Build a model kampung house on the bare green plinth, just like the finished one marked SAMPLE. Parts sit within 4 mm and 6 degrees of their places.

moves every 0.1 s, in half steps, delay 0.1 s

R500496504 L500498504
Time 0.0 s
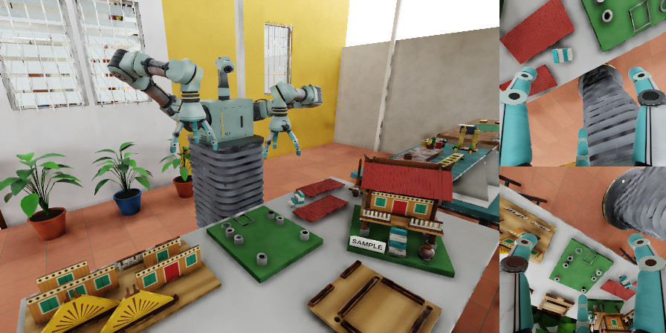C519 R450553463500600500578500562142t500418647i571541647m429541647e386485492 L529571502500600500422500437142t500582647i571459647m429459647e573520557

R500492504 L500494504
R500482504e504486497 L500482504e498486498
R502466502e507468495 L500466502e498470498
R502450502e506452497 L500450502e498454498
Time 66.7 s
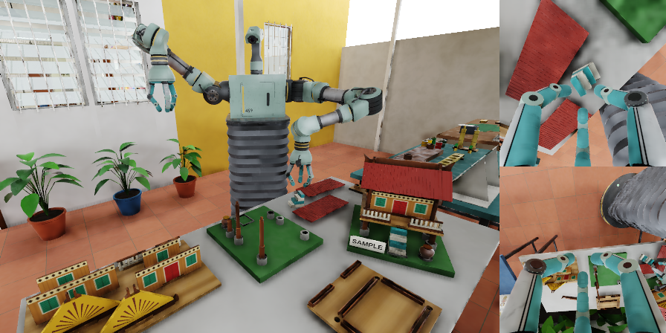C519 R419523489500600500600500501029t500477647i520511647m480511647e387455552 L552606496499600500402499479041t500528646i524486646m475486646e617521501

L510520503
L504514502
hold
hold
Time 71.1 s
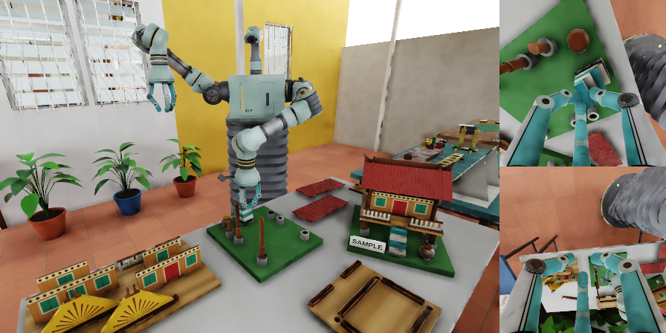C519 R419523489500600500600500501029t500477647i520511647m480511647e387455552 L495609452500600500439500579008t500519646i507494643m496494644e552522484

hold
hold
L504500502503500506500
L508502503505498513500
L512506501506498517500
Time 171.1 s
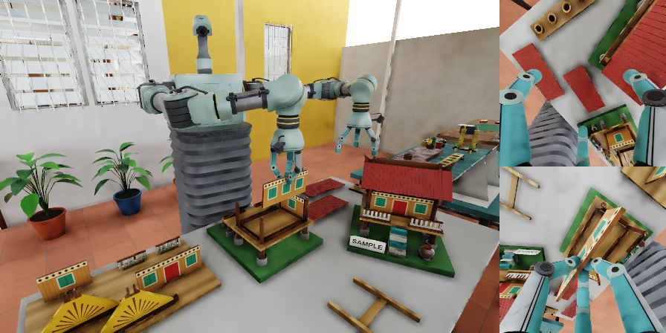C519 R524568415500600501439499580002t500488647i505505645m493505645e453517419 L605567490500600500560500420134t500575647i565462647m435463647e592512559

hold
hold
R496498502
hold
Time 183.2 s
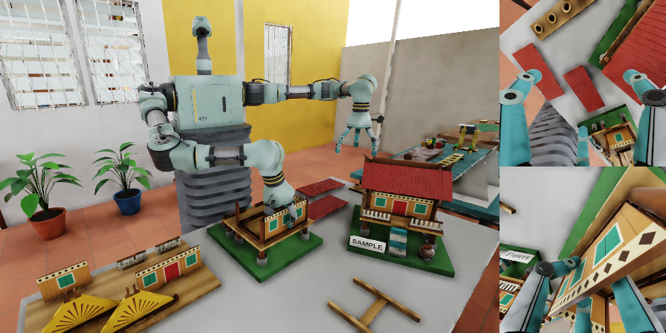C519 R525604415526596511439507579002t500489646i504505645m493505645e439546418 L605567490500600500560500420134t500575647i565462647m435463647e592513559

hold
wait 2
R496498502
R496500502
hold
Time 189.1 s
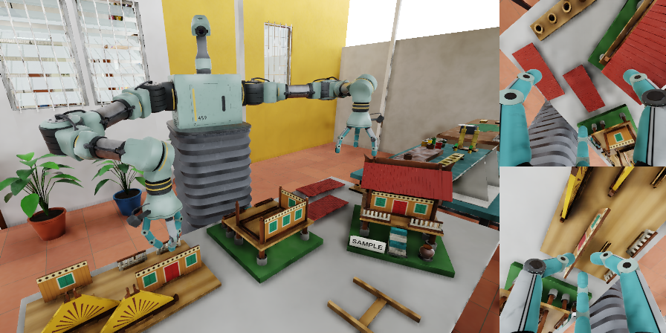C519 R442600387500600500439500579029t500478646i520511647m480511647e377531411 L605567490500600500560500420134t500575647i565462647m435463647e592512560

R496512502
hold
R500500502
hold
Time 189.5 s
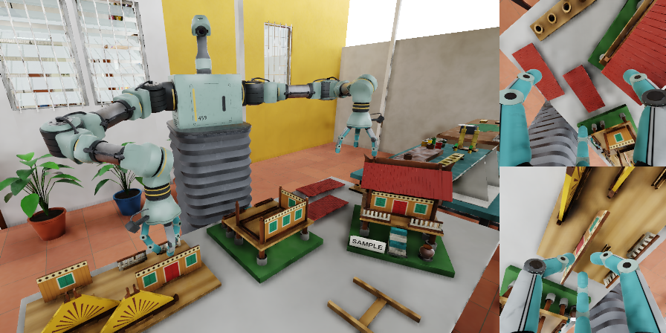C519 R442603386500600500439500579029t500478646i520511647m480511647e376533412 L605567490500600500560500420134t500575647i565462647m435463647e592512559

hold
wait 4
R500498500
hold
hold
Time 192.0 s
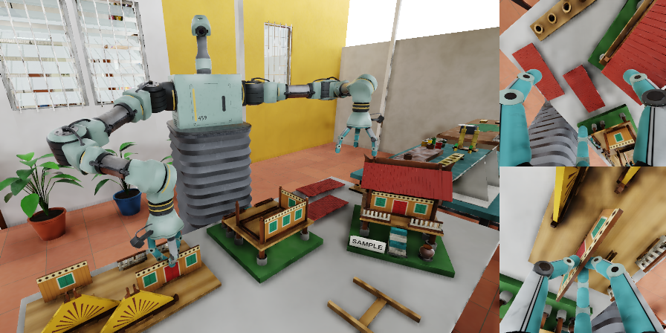C519 R442613387500600500439500579005t500487647i506505647m491506646e378538413 L605567490500600500560500420134t500575647i565462647m435463647e592512559

R498482502i487490490m513491491
R498462500t500514493
R498434500
R498412502m513491491
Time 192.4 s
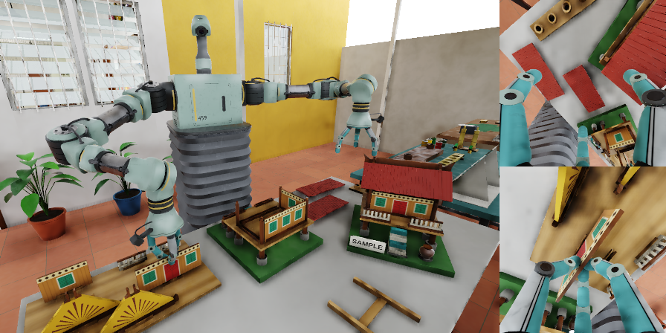C519 R442611387500600500438500579002t500488647i505505646m493505645e377537412 L605567490500600500560500420134t500575647i565462647m435463647e592512559

R502390504
R509378509
R524376521
R540384535
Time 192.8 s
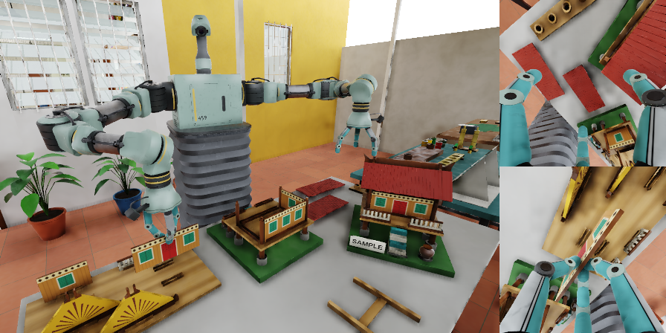C519 R443592387500600500439501579002t500488647i505505646m493505645e376527411 L605567490500600500560500420134t500575647i565462647m435463647e592512560

R560402553
R577424566t500514492i488490491
R588446575
R593462580e599492484
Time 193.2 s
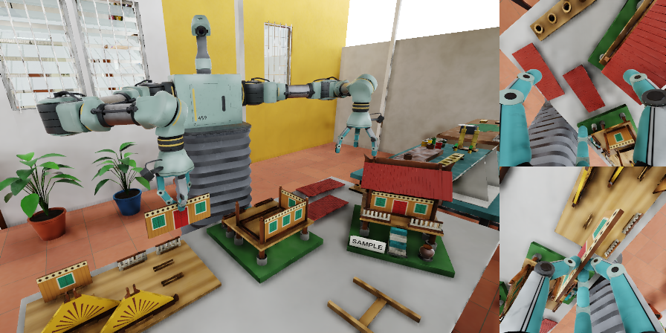C519 R453574396500600500438501579002t500488647i505505646m493505645e383517408 L605567490500600500560500420134t500575647i565462647m435463647e592512559

R597470582e602502488
R597474582502502500500
R597474582
R597476582
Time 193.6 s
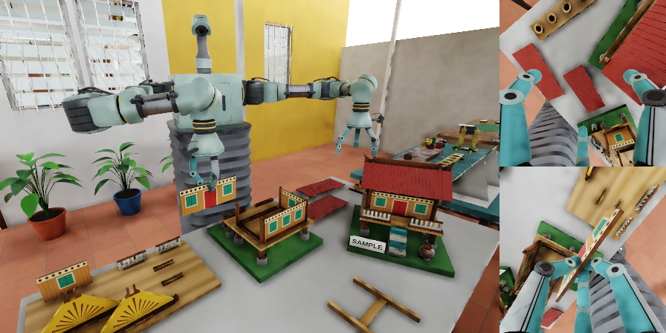C519 R471568410500600500439500579002t500488647i505505646m493505645e401516405 L605567490500600500560500420134t500575647i565462647m435463647e592512559

R597474582i489489492
R597474582
R593476580
R586484575
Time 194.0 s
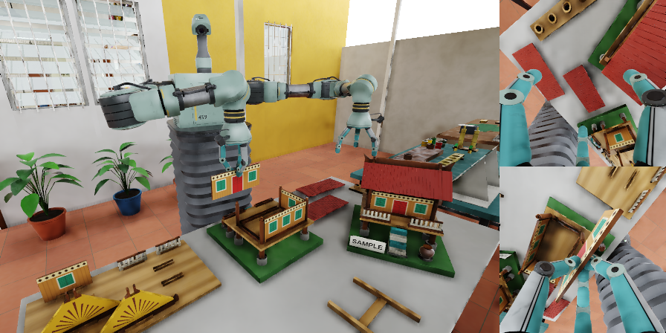C519 R490564425499600500439499579002t500488647i505505646m493505645e423514407 L605567490500600500560500420134t500575647i565462647m435463647e592512560

R569504561t500513493i486490490
R549526546
R525540525
R509538511e515536508
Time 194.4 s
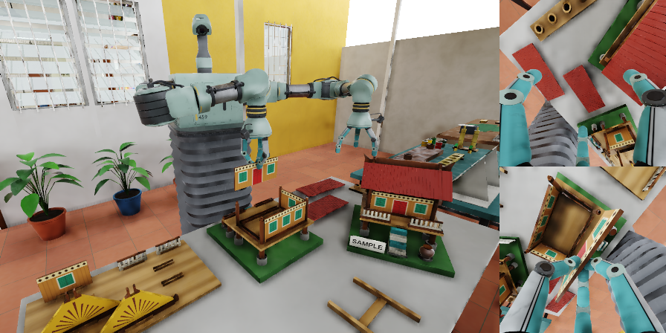C519 R504564437499600500439499579002t500488647i505505646m493505645e439515412 L605567490500600500560500420134t500575647i565462647m435463647e592512559

R500526504e507532505
R498516502e504518502
Re504508502
hold
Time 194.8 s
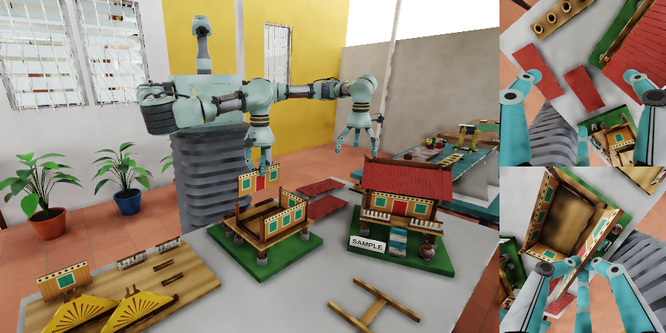C519 R506570438500600501439499579002t500488647i505505646m493505645e441520413 L605567490500600500560500420134t500575647i565462647m435463647e592512559

hold
hold
hold
hold
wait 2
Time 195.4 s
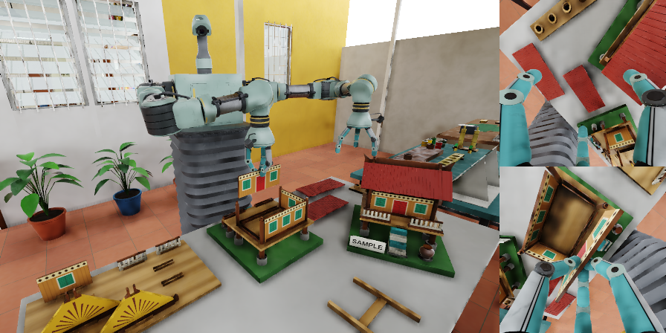C519 R506570438500600501439499579002t500488647i505505646m493505645e441520413 L605567490500600500560500420134t500575647i565462647m435463647e592512559

R496496502
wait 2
R494502499494500497500
R494506499489500495500
R494512501
R496512502495498495500
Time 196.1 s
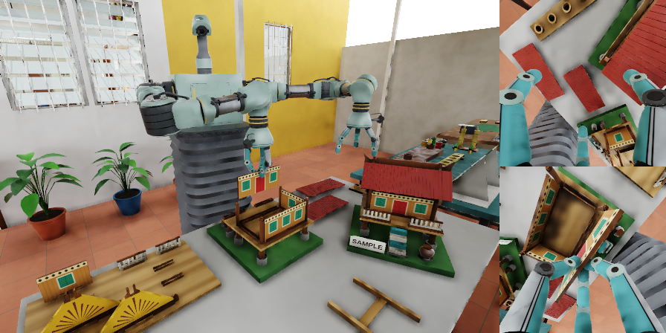C519 R505571438502600496439504579002t500488647i505505646m493505645e440521413 L605567490500600500560500420134t500575647i565462647m435463647e592512559

R496512502
R498508502
hold
hold
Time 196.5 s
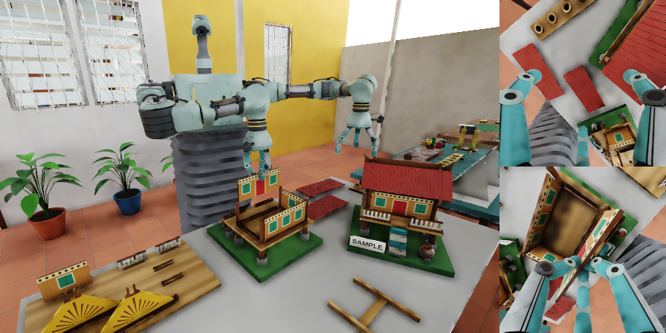C519 R505574438503600495439506579002t500488647i505505646m493505645e439522412 L605567490500600500560500420134t500575647i565462647m435463647e592512559

hold
R498500502
R498506502
R498512502
R498520502
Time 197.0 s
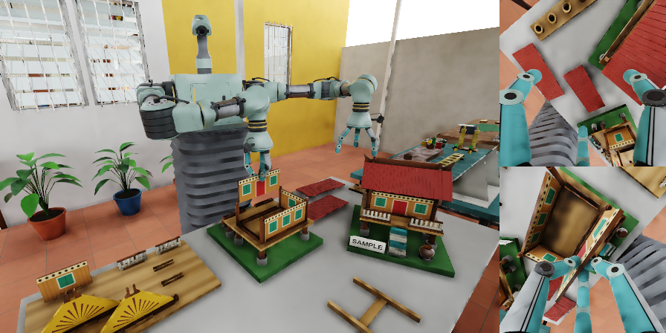C519 R505575438503600495439506579002t500488647i505505646m493505645e440523413 L605567490500600500560500420134t500575647i565462647m435463647e592512559

R498532502
R498546502
R496558502
R496560500
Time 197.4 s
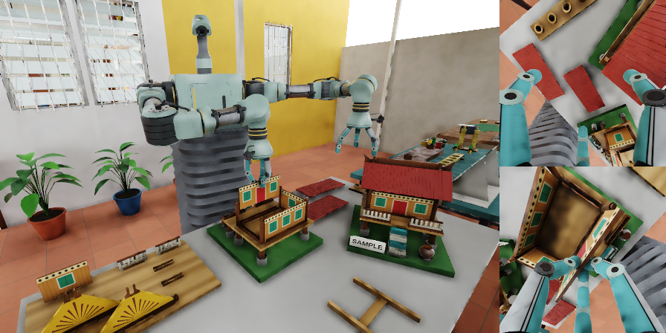C519 R506582438503600495439505579002t500488647i505505646m493505645e439527413 L605567490500600500560500420134t500575647i565462647m435463647e592512559

R496550502
R498536502
R498528502
R498522502
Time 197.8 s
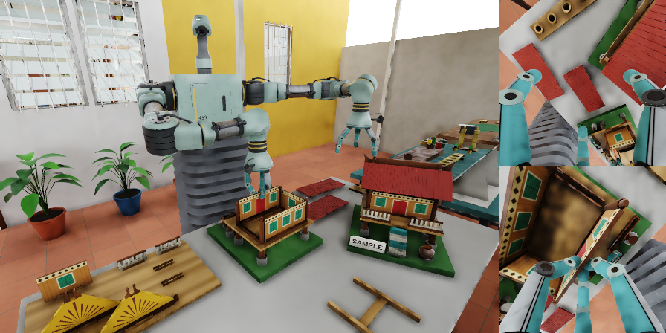C519 R505591438503600495439505579002t500488647i505505646m493505645e439533414 L605567490500600500560500420134t500575647i565462647m435463647e592512559

R498514502
R496508502t500514493i487489490
hold
R496500500
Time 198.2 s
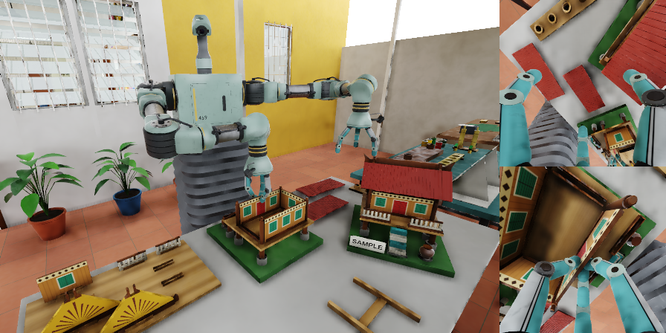C519 R505594438503600495439506579002t500488647i505505646m493505645e438536415 L605567490500600500560500420134t500575647i565462647m435463647e592512559

hold
hold
Rt500507497i494494496m507495496
R498498502t500499500i499500500m501500500
Rt500499500i501501500m499501500
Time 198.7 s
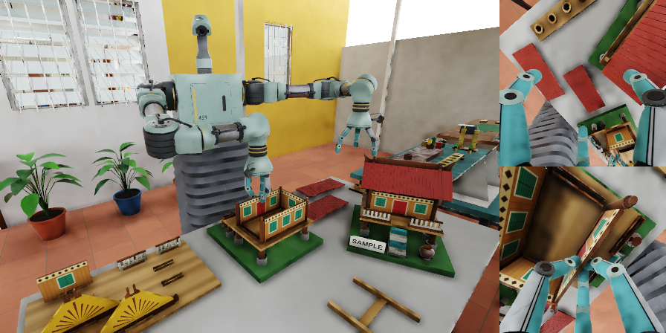C519 R506594438503600495439506579002t500488647i505505646m493505645e438536415 L605567490500600500560500420134t500575647i565462647m435463647e592512559

R496496502t500498500i502501500m498501500
R496484502t500497499i503502499m497502499
R496466502t500493499i509504500m493503500
R492442501t500495500i509504501m493503501
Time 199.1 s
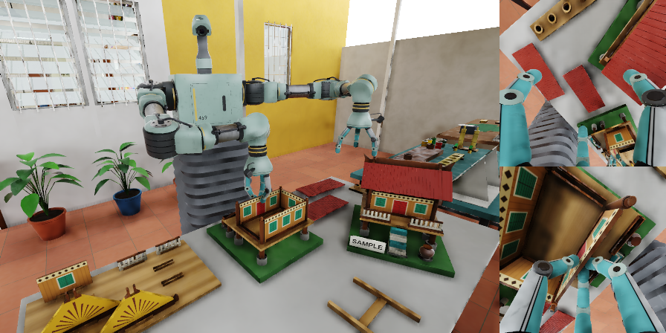C519 R505593438503600495439506579008t500485647i507507646m491507645e438535415 L605567490500600500560500420134t500575647i565462647m435463647e592512559

R484430498t500498500i507502501
R465434490t500497500i506502501m494503501
R444454477
R418482464502502500500i503501500e422498475
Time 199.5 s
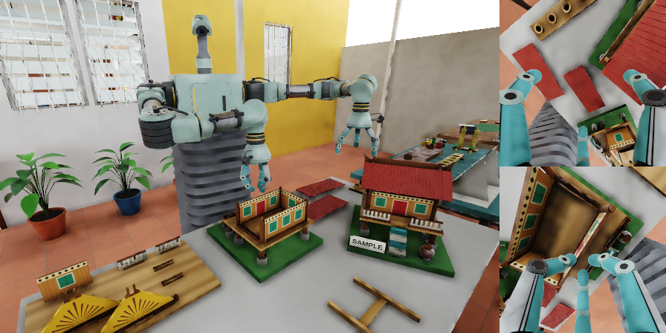C519 R503583438503600495439506579023t500480647i516510647m484510646e437528412 L605567490500600500560500420134t500575647i565462647m435463647e592512559

R399500456
R385514450
R383514448502500502500
R385516450
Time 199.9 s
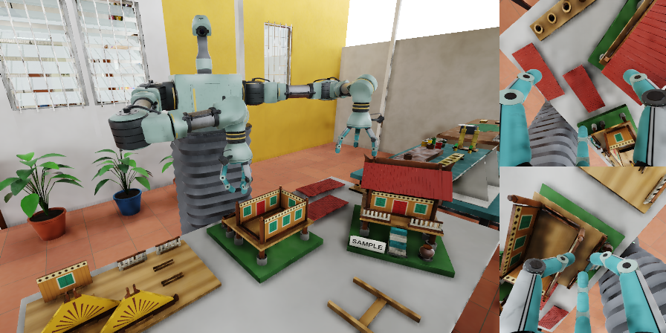C519 R486581430503600496439506579029t500477647i519511647m481512647e419528407 L605567490500600500560500420134t500575647i565462647m435463647e592512559

R385516450
R385516450
R383516448502500500500
R385516450
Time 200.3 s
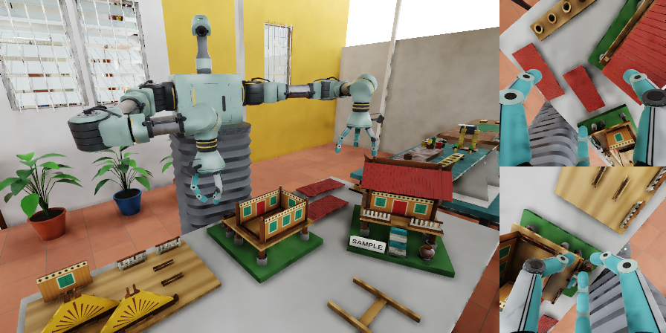C519 R465585420502600496439504579029t500477647i519511647m481512647e395528407 L605567490500600500560500420134t500575647i565462647m435463647e592512559

R385516448502500502500
R385516448
R385514448
R385514450502500500500
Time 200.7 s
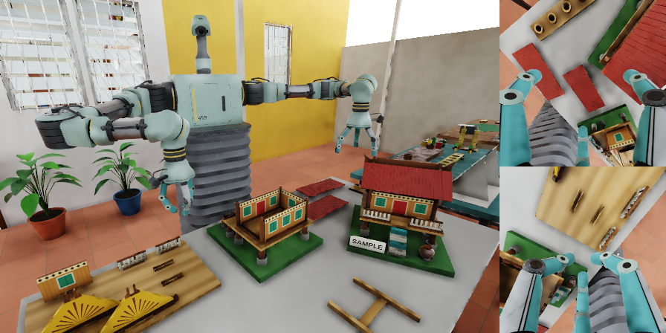C519 R444588410502600498439503579029t500477647i519511647m481512647e373527412 L605567490500600500560500420134t500575647i565462647m435463647e592512559

R385514450
R385516450
R385516448
R385516448500500502500
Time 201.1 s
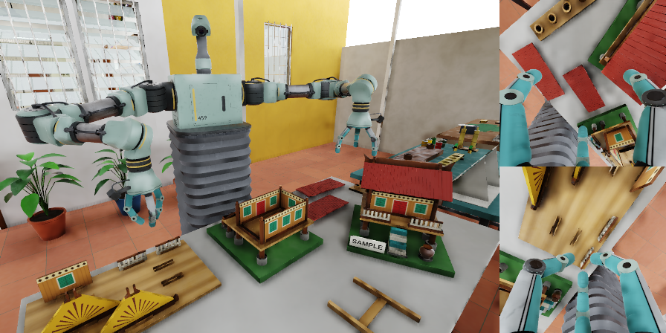C519 R423591401502600499439502579029t500477647i519511647m481512647e355525421 L605567490500600500560500420134t500575647i565462647m435463647e592512559

R385514448
R385516448502500502500
R385516448
R385516448
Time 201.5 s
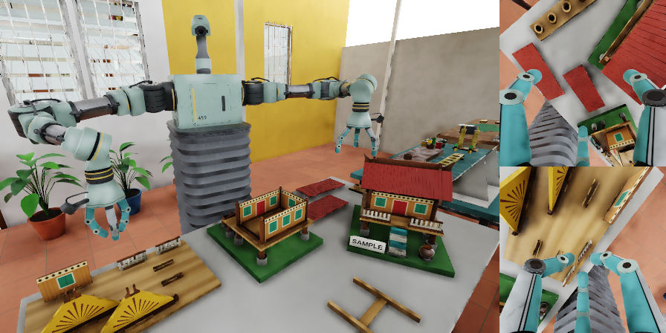C519 R402594391501600499439501579029t500477647i519511647m481512647e343523429 L605567490500600500560500420134t500575647i565462647m435463647e592512559

R389514451
R402516458
R421520466500500502500
R448524480
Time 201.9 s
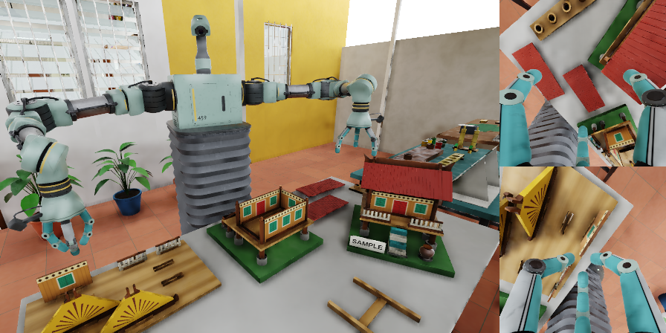C519 R382598382501600500439500579029t500477647i519511647m481512647e338522434 L605567490500600500560500420134t500575647i565462647m435463647e592512559

R473526489
R490520497
R498512500
hold
